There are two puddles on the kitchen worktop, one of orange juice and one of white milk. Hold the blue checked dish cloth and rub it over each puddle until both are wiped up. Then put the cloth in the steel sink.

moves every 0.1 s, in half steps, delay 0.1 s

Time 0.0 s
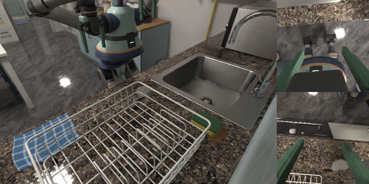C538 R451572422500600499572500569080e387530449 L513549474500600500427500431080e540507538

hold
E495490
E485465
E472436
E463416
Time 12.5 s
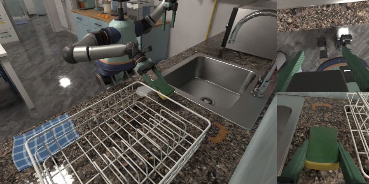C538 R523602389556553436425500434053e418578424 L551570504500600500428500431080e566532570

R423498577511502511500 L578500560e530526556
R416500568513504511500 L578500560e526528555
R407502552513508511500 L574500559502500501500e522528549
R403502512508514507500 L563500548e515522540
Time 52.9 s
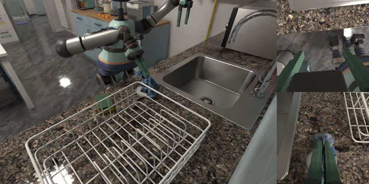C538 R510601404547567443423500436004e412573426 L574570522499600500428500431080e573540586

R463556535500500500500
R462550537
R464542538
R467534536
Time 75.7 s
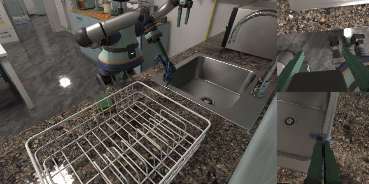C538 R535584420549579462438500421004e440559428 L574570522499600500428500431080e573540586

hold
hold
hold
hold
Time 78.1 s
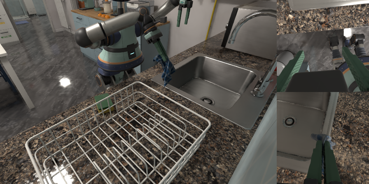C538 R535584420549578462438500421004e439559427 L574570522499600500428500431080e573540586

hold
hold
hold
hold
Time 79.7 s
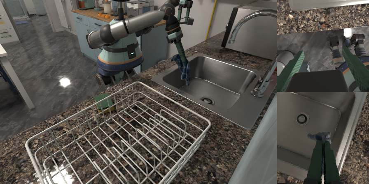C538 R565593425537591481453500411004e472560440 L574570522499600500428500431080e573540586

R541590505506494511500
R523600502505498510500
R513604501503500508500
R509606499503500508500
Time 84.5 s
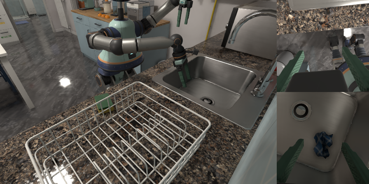C538 R568617426537590479450500413080e475571438 L574570522499600500428500431080e573540586

R458410497492506488500e444450478
R440422490492508486500
R421446482492514488500
R408470477493518491500
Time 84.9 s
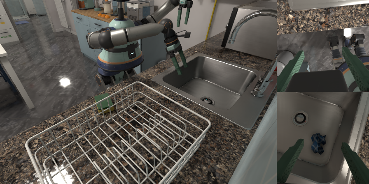C538 R556600424544584470444500417080e460563432 L574570522499600500428500431080e573540586

R399486474494518493500
R399494474495516496500
R397496473495516496500
R399496474494518493500
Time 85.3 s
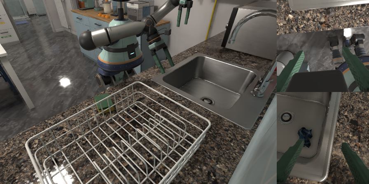C538 R531597417545580459433500426080e439563426 L574570522499600500428500431080e573540586

R397496473494518493500
R399496472494518493500
R401498468494518493500e406516511
R400500464493518495500
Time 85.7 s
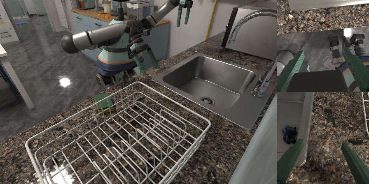C538 R509596411543575449423501436080e417567426 L574570522499600500428500431080e573540586

R403502458491518495500
R406504455490516494500
R406506449488516493500
R409508446487516495500
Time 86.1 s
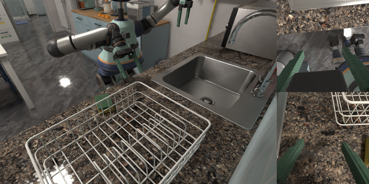C538 R491597402541569440417500444080e397575431 L574570522499600500428500431080e573541586

R410510444489518496500
R413510443490518494500
R411508442488518493500
R414508445488516493500
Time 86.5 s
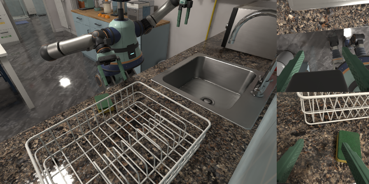C538 R469599387534560428410500457080e382583441 L574570522499600500428500431080e573541586

R429508456490514494500
R448506467493512497500
R474502484496506499500
hold
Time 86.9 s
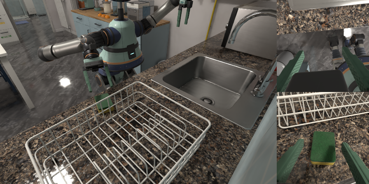C538 R459600381531556423407501463080e375587448 L574570522499600500428500431080e573541586

R500500500
hold
hold
R502522494
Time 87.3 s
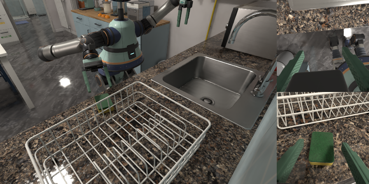C538 R459600382531556423407501463080e375587448 L574570522499600500428500431080e573541586

R507544488500498500500
R508554484
R508552484500498500500
R508548484
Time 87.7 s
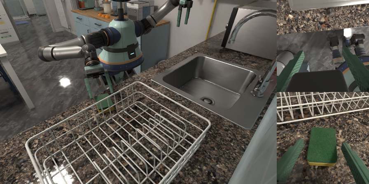C538 R461610378532556423408500462080e375587448 L574570522499600500428500431080e573541586

R508538484
R505522491
hold
hold
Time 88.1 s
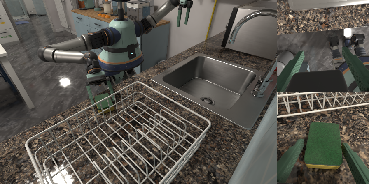C538 R462616376532556423408500461080e376587447 L574570522499600500428500431080e573541586

R500500500500500500472
hold
hold
hold
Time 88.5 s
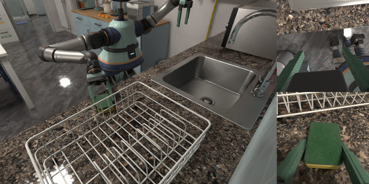C538 R462616376532556423408500462061e376587447 L574570522499600500428500431080e573541586

hold
hold
R500496500
R503478503500500500497
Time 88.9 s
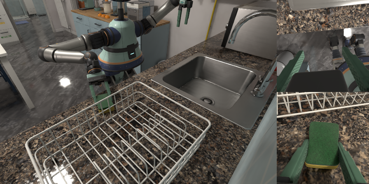C538 R462615376532556423408500462054e376587447 L574570522499600500428500431080e573541586

R508458507
R513442511
R512440513
R508462507
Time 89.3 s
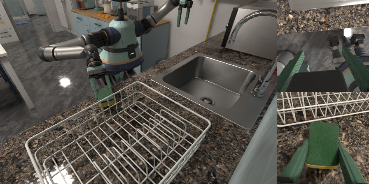C538 R464604379532556423408500462054e378586445 L574570522499600500428500431080e573541586

R504486501
hold
R500500500
R505500504500498500500
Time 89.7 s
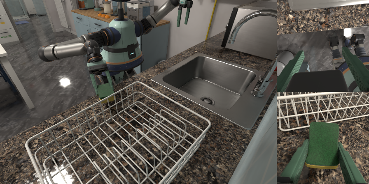C538 R465603379532556423408500462054e379585445 L574570522499600500428500431080e573541586

R527500523502492501500
R555498545504488501500
R574494559505484504500
R585494567505482504500
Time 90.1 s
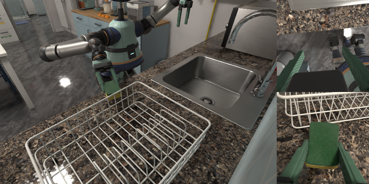C538 R475602387538558428411500454054e384584440 L574570522499600500428500431080e573541586

R588496571507480505500
R587496568507480503500
R591494559506480502500e571472461
R596496546504482501500e581470463
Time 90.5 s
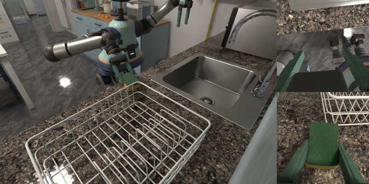C538 R495601402546562437419500441054e398579431 L574570522500600500428500431080e573540586

R596498507500486500500e577482468
R596500468496490494500e568492475
R588502438491492490500
R579502423490496492500
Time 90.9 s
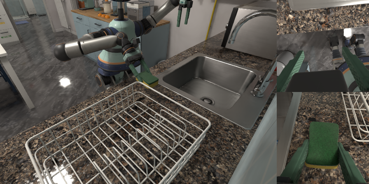C538 R516601398553559439424501435054e414576425 L574570522499600500428500431080e573541586

R574502419490498492500
R575502417489496489500
R573502417489496489500e559506493
R573502417489498489500e564506495
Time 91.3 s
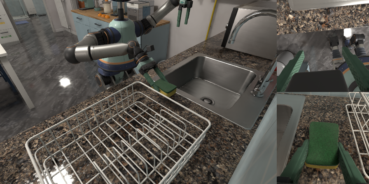C538 R533602381558552437426501433054e427578423 L574570522500600500428500431080e573541586

R575500417488498491500e572508498
R573502417488498491500e572514502
R568502419487498489500e571520506
R564502424485496488500e569522510
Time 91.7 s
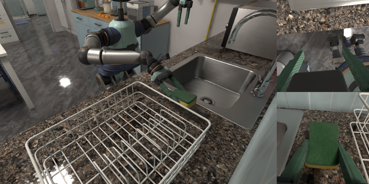C538 R549602364562543434427501432054e443580423 L574570522500600500428500431080e573541586

R549504440488498491500e564512512
R537508454
R530514462497500497500
R527522463
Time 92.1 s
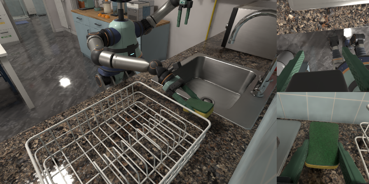C538 R559605354564538433428500431054e457583427 L574570522499600500428500431080e573541586

R525528469
R523530473
R520532476
R515532478
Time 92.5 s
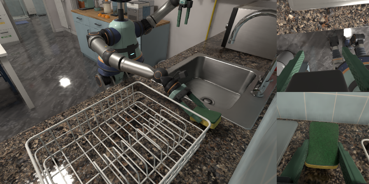C538 R564612348565537434428501430054e470587433 L574570522499600500428500431080e573541586

R507524488
hold
hold
hold
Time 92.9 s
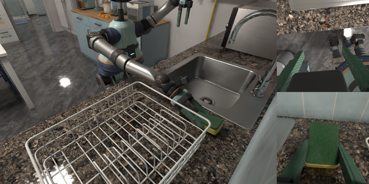C538 R565615347565537434428501430054e476590437 L574570522499600500428500431080e573541586

R500502500500502500527
hold
hold
hold
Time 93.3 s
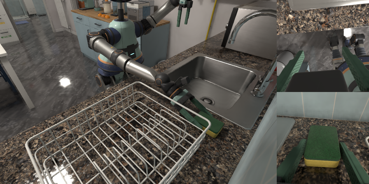C538 R565615347564537433428501431080e476590437 L574570522499600500428500431080e573541586

hold
hold
R500496500
R496488505498498499500
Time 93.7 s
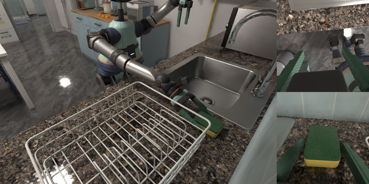C538 R565615347564537433428501431080e476589437 L574570522499600500428500431080e573541586

R488488515
R477492521502500501500
R473490530
R465472540
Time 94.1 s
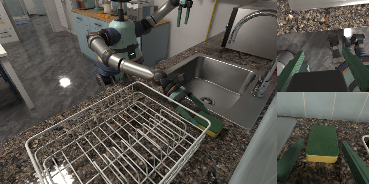C538 R561612351564537433428500431080e462586429 L574570522499600500428500431080e573541586

R453460550
R448450557503500503500
R447448559508498507500
R447444559510498508500e434456494
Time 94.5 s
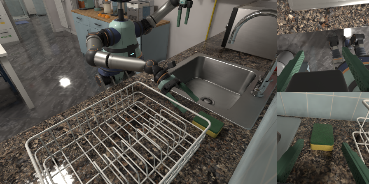C538 R548600364563540434428500431080e443580424 L574570522499600500428500431080e573541586

R448444557510500508500
R451444556510500508500
R451444556508498507500
R457452550506498507500
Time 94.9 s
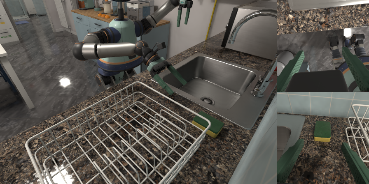C538 R538589374561546436428500431080e431572423 L574570522499600500428500431080e573541586

R468462539506500507500
R482478523
R495492509
hold
